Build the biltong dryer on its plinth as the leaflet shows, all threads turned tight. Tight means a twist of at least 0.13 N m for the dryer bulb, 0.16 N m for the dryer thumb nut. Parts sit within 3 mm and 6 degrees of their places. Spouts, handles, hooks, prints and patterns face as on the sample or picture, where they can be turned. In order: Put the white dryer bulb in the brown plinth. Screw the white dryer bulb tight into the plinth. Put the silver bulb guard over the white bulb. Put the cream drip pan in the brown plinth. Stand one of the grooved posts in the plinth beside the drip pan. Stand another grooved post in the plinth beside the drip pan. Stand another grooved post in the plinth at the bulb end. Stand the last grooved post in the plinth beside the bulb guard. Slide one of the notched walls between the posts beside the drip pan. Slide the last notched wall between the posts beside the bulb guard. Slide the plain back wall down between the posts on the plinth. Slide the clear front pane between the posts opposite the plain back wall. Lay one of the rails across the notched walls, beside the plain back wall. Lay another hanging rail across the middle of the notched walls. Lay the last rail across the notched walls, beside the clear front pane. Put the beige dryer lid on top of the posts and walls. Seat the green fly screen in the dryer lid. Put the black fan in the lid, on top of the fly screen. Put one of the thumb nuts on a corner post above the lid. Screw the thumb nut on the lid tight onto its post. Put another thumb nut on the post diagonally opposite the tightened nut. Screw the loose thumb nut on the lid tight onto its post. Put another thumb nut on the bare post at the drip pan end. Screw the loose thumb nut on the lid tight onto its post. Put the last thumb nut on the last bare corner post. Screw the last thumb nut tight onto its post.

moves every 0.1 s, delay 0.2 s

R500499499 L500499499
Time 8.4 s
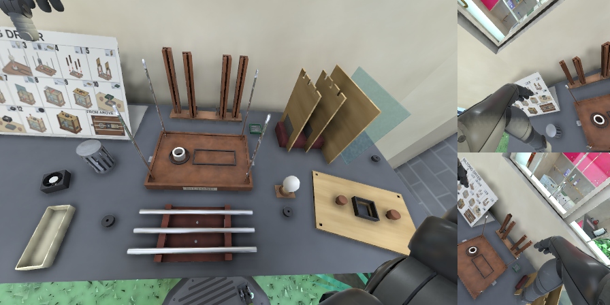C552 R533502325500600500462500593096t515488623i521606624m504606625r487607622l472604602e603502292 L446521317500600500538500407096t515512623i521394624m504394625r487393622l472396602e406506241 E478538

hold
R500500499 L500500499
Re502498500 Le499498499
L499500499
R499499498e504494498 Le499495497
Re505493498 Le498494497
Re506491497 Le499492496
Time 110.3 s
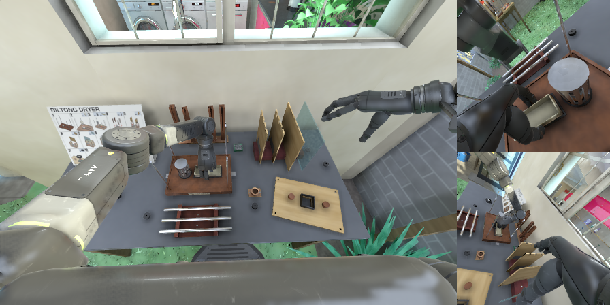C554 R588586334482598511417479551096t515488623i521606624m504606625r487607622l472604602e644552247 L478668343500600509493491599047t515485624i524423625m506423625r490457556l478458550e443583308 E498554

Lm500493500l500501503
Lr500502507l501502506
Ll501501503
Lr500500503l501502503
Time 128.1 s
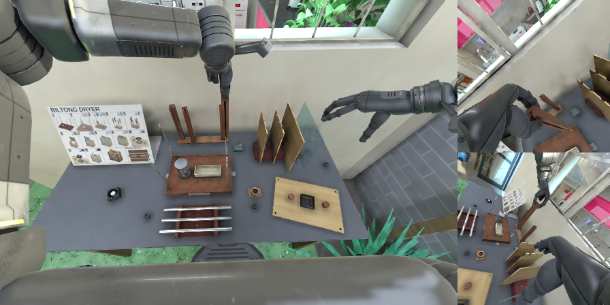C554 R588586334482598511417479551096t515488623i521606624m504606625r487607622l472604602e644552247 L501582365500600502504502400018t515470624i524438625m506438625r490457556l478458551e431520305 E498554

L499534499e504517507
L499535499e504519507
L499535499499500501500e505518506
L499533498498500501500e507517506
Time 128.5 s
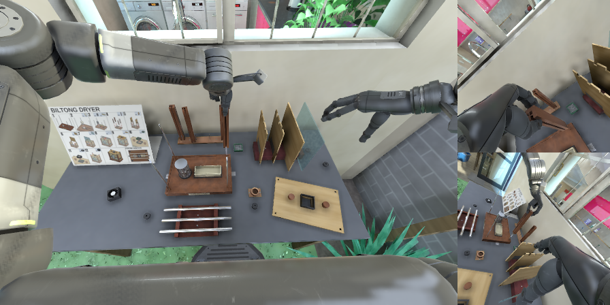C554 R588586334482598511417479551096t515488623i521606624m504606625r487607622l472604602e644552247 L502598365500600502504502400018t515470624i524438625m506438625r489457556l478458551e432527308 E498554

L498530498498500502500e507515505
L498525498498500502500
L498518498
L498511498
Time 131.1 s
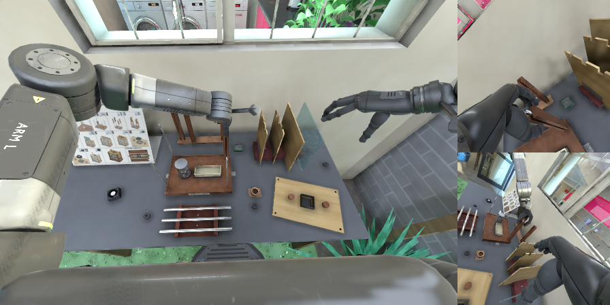C554 R588586334482598511417479551096t515488623i521606624m504606625r487607622l472604602e644552247 L502621365500600502504502400039t515481624i524427626m506427625r490458560l478460554e434542312 E498554

Lr500500503l501500504
Lt500499500r500500502
hold
hold
L499492499
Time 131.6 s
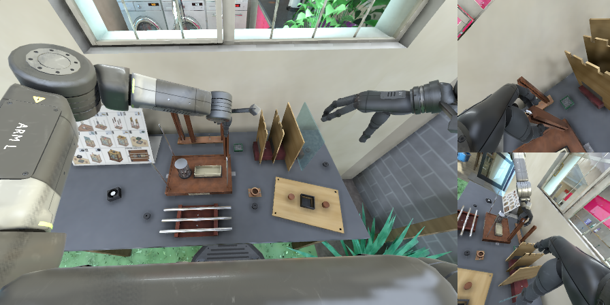C554 R588586334482598511417479551096t515488623i521606624m504606625r487607622l472604602e644552247 L502621365500600502504502400040t515481624i524426626m506426625r490459565l479461560e434542312 E498554

L499484499e500487498
L499473499
L499464499
L499463500
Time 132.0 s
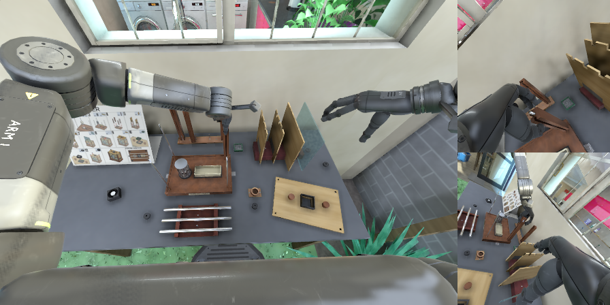C554 R588586334482598511417479551096t515488623i521606624m504606625r487607622l472604602e644552246 L502617365500600502504502400039t515480624i524426626m506426625r490459566l479461560e434539311 E498554

L499468502
L497481511501500500500
L495493522e506499501
L495505532501499500500
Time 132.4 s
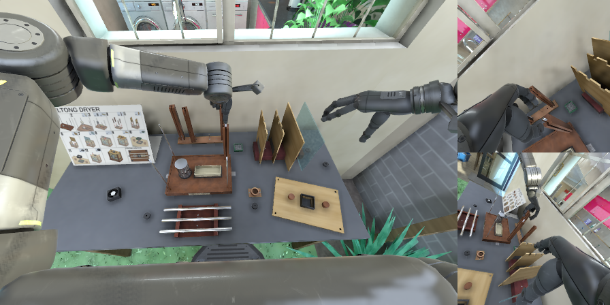C554 R588586334482598511417479551096t515488623i521606624m504606625r487607622l472604602e644552247 L501603366500600502504502400039t515480624i524426626m506426625r490459566l479461560e432532309 E498554

L494511540
L493515543
L493515543501499500500
L493513537e521519505
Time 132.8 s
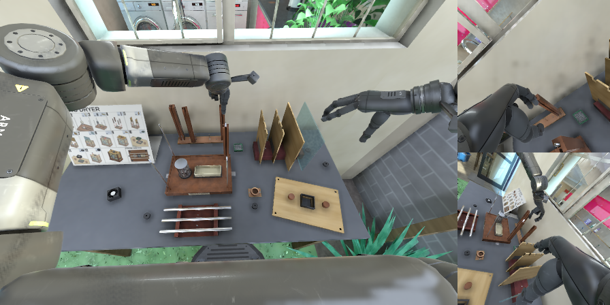C554 R588586334482598511417479551096t515488623i521606624m504606625r487607622l472604602e644552247 L499605381500600503505503400039t515480624i524426626m506426625r490459566l479461560e436535311 E498554

L495510528
L496506520502500500500
L497503512
L498500505
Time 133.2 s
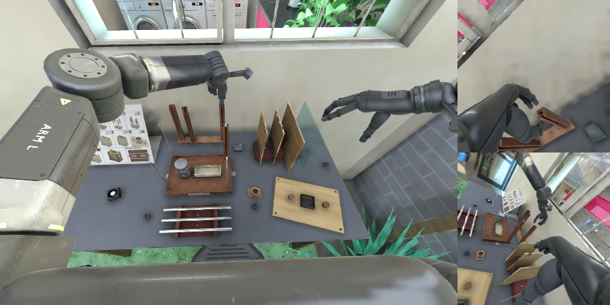C554 R588586333482598511417479551096t515488623i521606624m504606625r487607622l472604602e644552246 L496611396500600503506503400039t515480624i524426626m506426625r490459566l479461560e444544313 E498554

L499500500
hold
hold
L500506499
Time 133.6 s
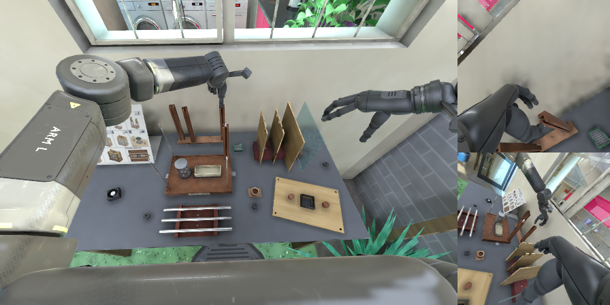C554 R588586333482598511417479551096t515488623i521606624m504606625r487607622l472604602e644552246 L496612399500600504506504400039t515480624i524426626m506426625r490459566l479461560e446546314 E498554

L500514499500499500500
L500521499
L499523499
L499520498
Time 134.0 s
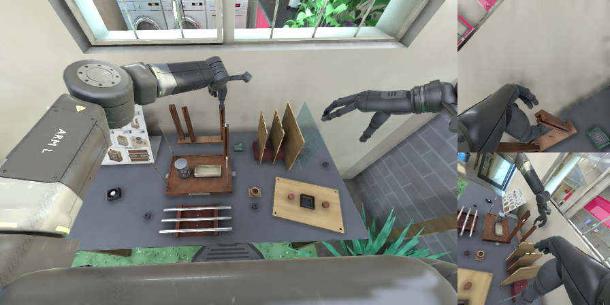C554 R588586334482598511417479551096t515488623i521606624m504606625r487607622l472604602e644552246 L496616399499600504506504400039t515480624i524426626m506426625r490459566l479461560e447548314 E498554

L499513498
L499506499
hold
hold
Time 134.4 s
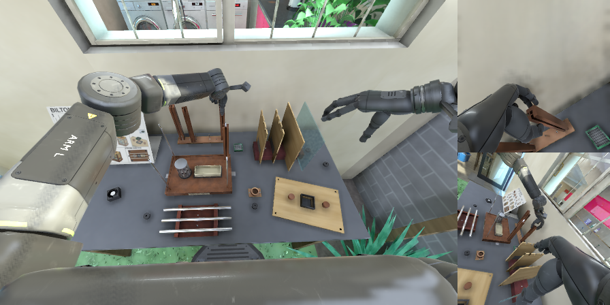C554 R588586334482598511417479551096t515488623i521606624m504606625r487607622l472604602e644552246 L496624399499600504507504400039t515480624i524426626m506426625r490459566l479461560e448554314 E498554

Lt500497500i499504500m500503500
Lt500495500i499506500m500505500
Li500506500m500505500
Lt500496500i500506500m500505500
Lt500496500i500506500m500505500
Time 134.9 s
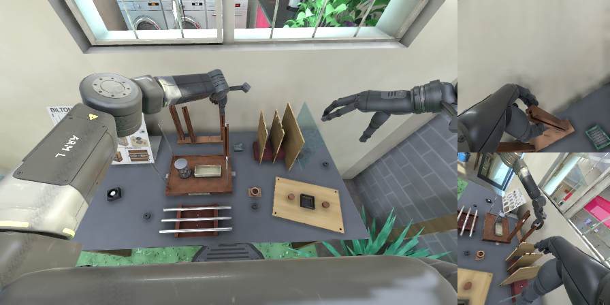C554 R588586334482598511417479551096t515488623i521606624m504606625r487607622l472604602e644552246 L496624399499600504507504400034t515478624i524429626m506428625r490459566l479461560e448554314 E498554

Lt500496500i500506500m500505500
Lt500496500i500506500m500505500
Lt500501500i500501500m500505500
Lm500505500
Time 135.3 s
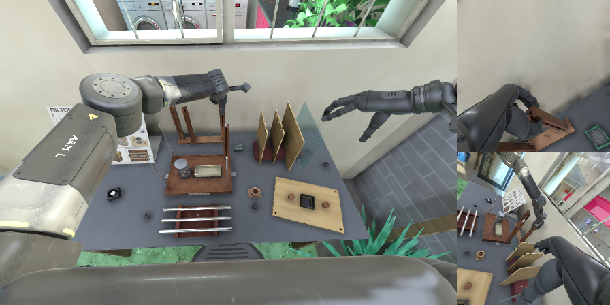C554 R588586334482598511417479551096t515488623i521606624m504606625r487607622l472604602e644552246 L496624399499600504507504400023t515473624i524436626m506435625r490459566l479461560e448554314 E498554

Lt501495499i499504499m500501499
Lt501488497i499507498m500501498r500500498l500500498
Lt501484496i499508498m500503498r500500497
Lt501486497l501500497
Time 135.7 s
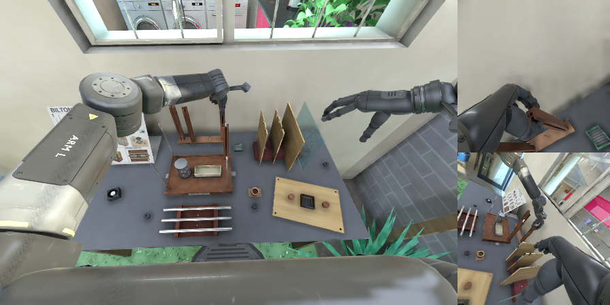C554 R588586334482598511417479551096t515488623i521606624m504606625r487607622l472604602e644552246 L496624399499600504507504400022t515475625i524438626m507438626r490459566l479461560e448554314 E498554

Lr500500497
Lt502488497m499505498r500500497l501499498
Li499508497l500500498
Lr500500497l500500498
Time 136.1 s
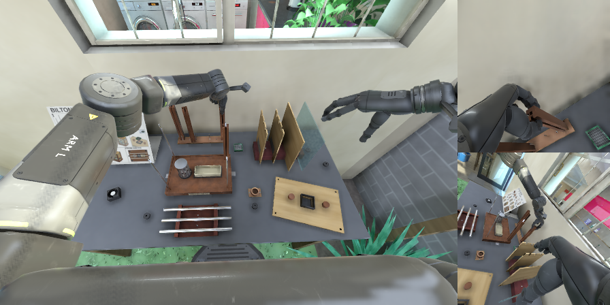C554 R588586334482598511417479551096t515488623i521606624m504606625r487607622l472604602e644552246 L496624399499600504507504400019t514472624i524438626m507437625r490459562l479460557e448554314 E498554

L499498499
L499492499r500499497l500499498e502492500
L499484499e500489500
L499476498e498487501
L499473498r500499498l500499498
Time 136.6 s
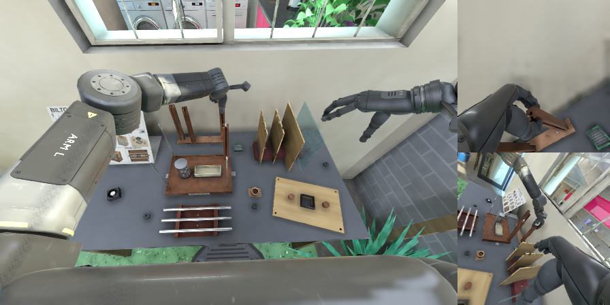C554 R588586333482598511417479551096t515488623i521606624m504606625r487607622l472604602e644552246 L496622399499600504507504400019t514472624i524438626m506437625r490459558l478460554e449553314 E498554

L499477498
L499483499
L498492500
hold
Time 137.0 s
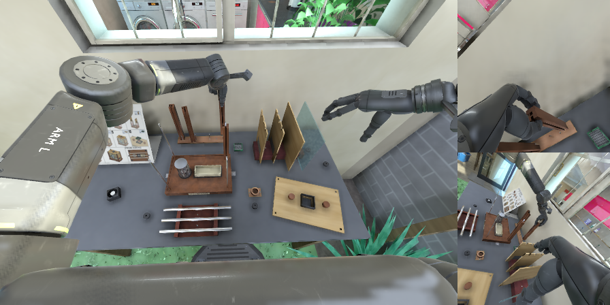C554 R588586333482598511417479551096t515488623i521606624m504606625r487607622l472604602e644552246 L496613399499600504507504400019t514472624i524438626m506437625r490458556l478458551e447547314 E498554

hold
hold
L500497497
L501495495500501500500
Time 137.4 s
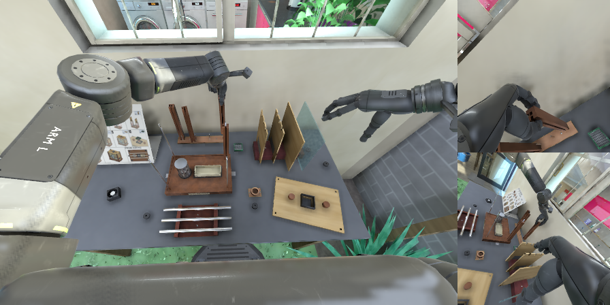C554 R588586333482598511417479551096t515488623i521606624m504606625r487607622l472604602e644552246 L496612399499600504507504400019t514472624i524438626m506437625r490458556l478458551e447546313 E498554

L503492492500504500500
L507489488500507499500
L511483483500510499500
L514478478500512500500
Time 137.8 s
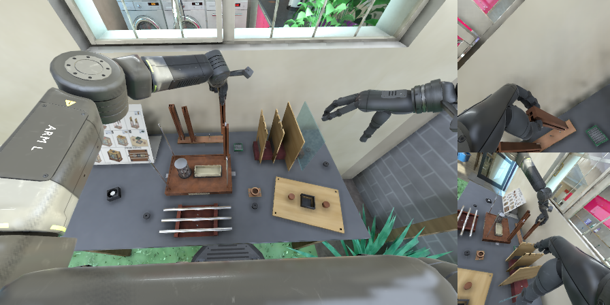C554 R588586333482598511417479551096t515488623i521606624m504606625r487607622l472604602e644552246 L498610397500600504503504400019t514472624i524438626m506437625r490458556l478458551e445545313 E498554

L517475473500514500500e489480496
L519472471500516500500e490478495
L520471470500517500500
L519471469499517500500
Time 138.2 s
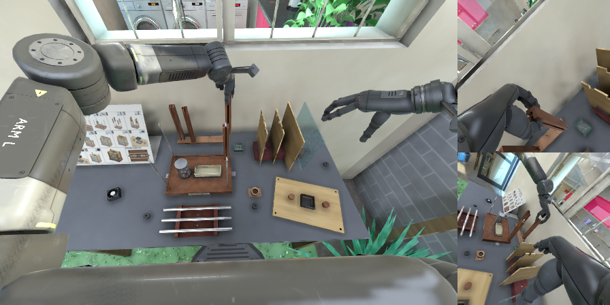C554 R588586334482598511417479551096t515488623i521606624m504606625r487607622l472604602e644552246 L505601387501600504483505402019t514472624i524438626m506437625r490458556l478458551e440539312 E498554

L517471468499518500500
L514470468500518500500
L510470468500517500500
L506470468499517500500e488486493
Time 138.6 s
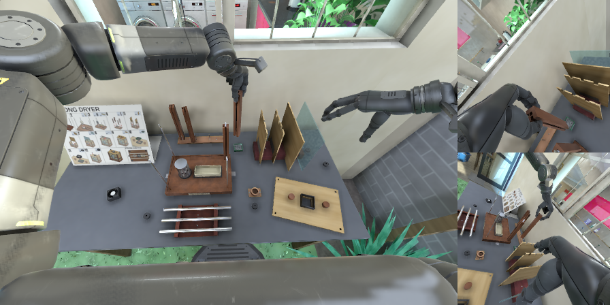C554 R588586334482598511417479551096t515488623i521606624m504606625r487607622l472604602e644552246 L514588374501600504457504410019t514472624i524438626m506437625r490458556l478458551e435531310 E498554

L503470467499518500500
L500470466499518500500
L496471467499517500500
L492470466500518500500
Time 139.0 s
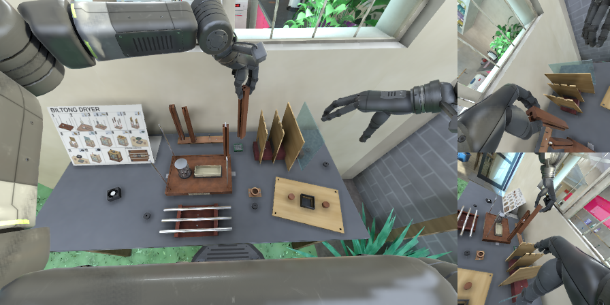C554 R588586334482598511417479551096t515488623i521606624m504606625r487607622l472604602e644552247 L517576360502600503435504424019t514472624i524438626m506437625r490458556l478458551e429526306 E498554

L488470466500518500500
L486471466499517500500e481494490
L484472466499517500500t503488497i498508498r499499500
L483472466499517500500
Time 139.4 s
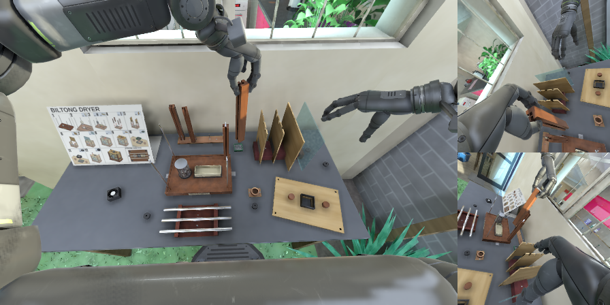C554 R588586334482598511417479551096t515488623i521606624m504606625r487607622l472604602e644552247 L514563345503600503417504444019t514472624i524438626m506437625r490458556l478458551e421524303 E498554

L484474469499516501500
L486477472499515501500
L488485476499514500500
L490494481500513500500
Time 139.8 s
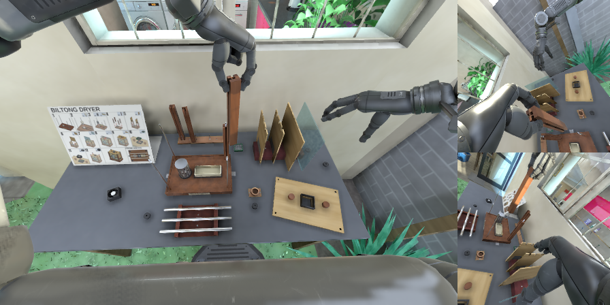C554 R588586334482598511417479551096t515488623i521606624m504606625r487607622l472604602e645552247 L508552331502600502406503467019t515472624i523438626m506438625r490457556l478458551e413522298 E498554

L493504488500511500500e496506500
L496512495499509500500e498508502
L498513498499507500500
L499511499500505500500
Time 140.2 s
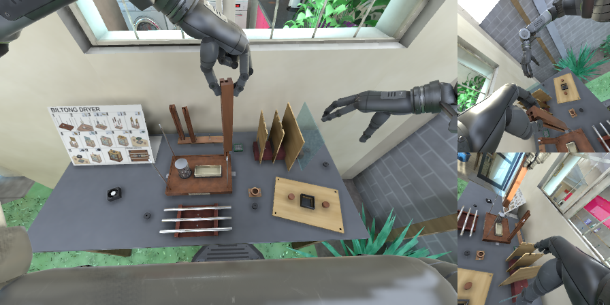C554 R588586334482598511417479551096t515488623i521606624m504606625r487607622l472604602e645552247 L505551324503600502401503485019t516472624i523438626m506438625r489457556l478458551e409524297 E498554

L499506499500503500500
L498503499t501488497i499509497m500503499
L498502499
L499503499
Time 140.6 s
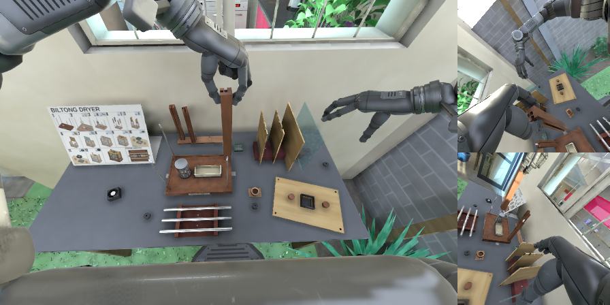C554 R588586334482598511417479551096t515488623i521606624m504606625r487607622l472604602e644552247 L505555324503600501400503491019t516472624i523438626m506438625r489457556l478458551e409528298 E498554

L499503500
L499503500
L499503499
L499502499
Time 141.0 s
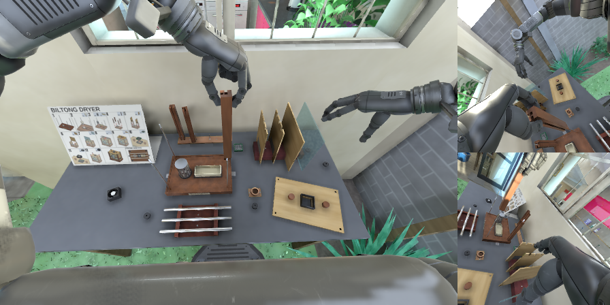C554 R588586334482598511417479551096t515488623i521606624m504606625r487607622l472604602e644552247 L505557324503600501400503491019t515472624i524438626m506438625r489457556l478458551e409529298 E498554

L498501499
hold
hold
hold
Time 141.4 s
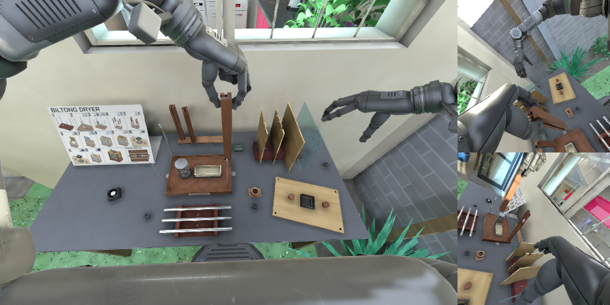C554 R588586334482598511417479551096t515488623i521606624m504606625r487607622l472604602e644552247 L505558324503600501400503491019t515472624i524438626m506438625r489457556l478458551e408530298 E498554

L499500500
L499501501
L498503501
L498504500
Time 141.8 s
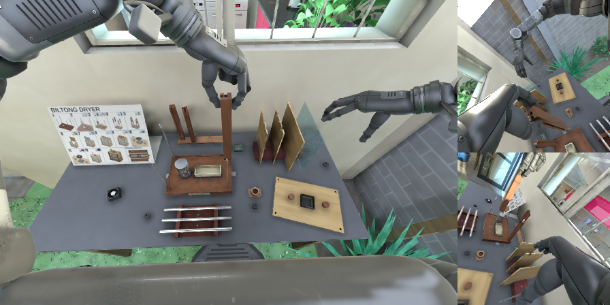C554 R588586334482598511417479551096t515488623i521606624m504606625r487607622l472604602e644552247 L505559324503600501400503491019t515472624i524438626m506438625r489457556l478458551e408530298 E498554

L498505500
L499504499
L499499499
hold
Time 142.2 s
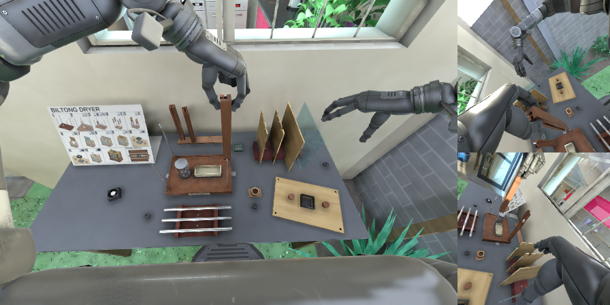C554 R588586334482598511417479551096t515488623i521606624m504606625r487607622l472604602e644552247 L505560325503600501400503491019t515472624i524439626m506438625r489457556l478458551e408531298 E498554

hold
hold
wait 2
L499496499
L499493499
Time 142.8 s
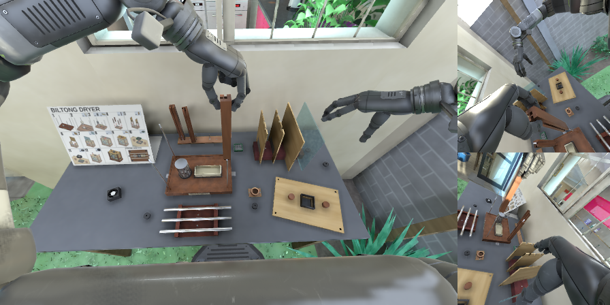C554 R588586334482598511417479551096t515488623i521606624m504606625r487607622l472604602e644552247 L505560325503600501400503491019t515473624i524439626m506438625r489457556l478458551e408531299 E498554

hold
hold
hold
L498499499
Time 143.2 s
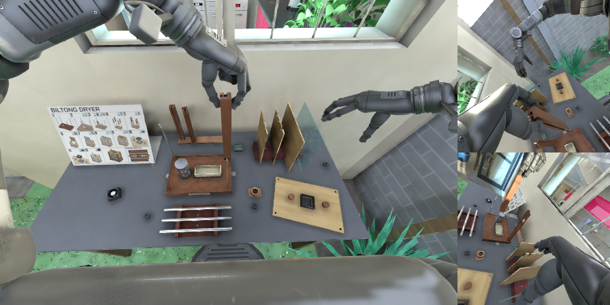C554 R588586334482598511417479551096t515488623i521606624m504606625r487607622l472604602e644552247 L505558325503600501400503491019t515473624i524439626m506438625r489457556l478458551e409530299 E498554

L498501498
L498503498
L499504499
L499504499
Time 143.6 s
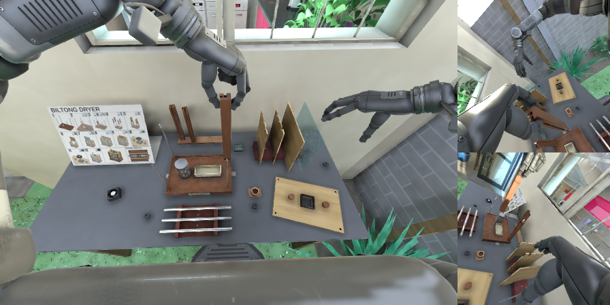C554 R588586334482598511417479551096t515488623i521606624m504606625r487607622l472604602e644552247 L504559324503600501400503491019t515473624i524439626m506438625r489457556l478458551e408530298 E498554

L499504499
L499504499
L499504499
hold
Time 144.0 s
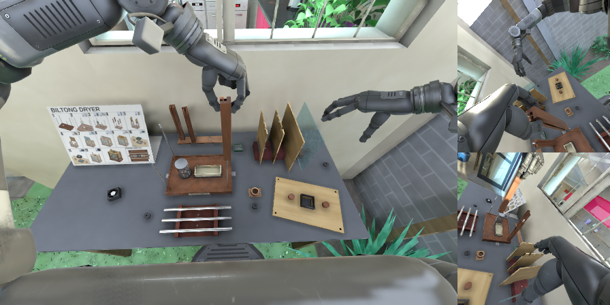C554 R588586334482598511417479551096t515488623i521606624m504606625r487607622l472604602e644552247 L504561324503600501400503491019t515473624i524439626m506438625r489457556l478458551e408531299 E498554

L498500500
hold
L499499499
hold
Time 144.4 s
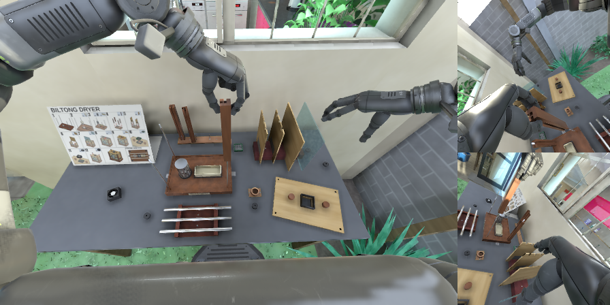C554 R588586334482598511417479551096t515488623i521606624m504606625r487607622l472604602e644552247 L504562324503600501400503491019t515473624i524439626m506438625r489457556l478458551e408532299 E498554

L500502499500501500500t502479494i498513496m500507498r500500501
L500508500t504468487i497518493m500513494
L500514500500501501500t504465485i497520492m499514493
L500518500500501501500t505465485i496521491m499515493r500500499
L500522500
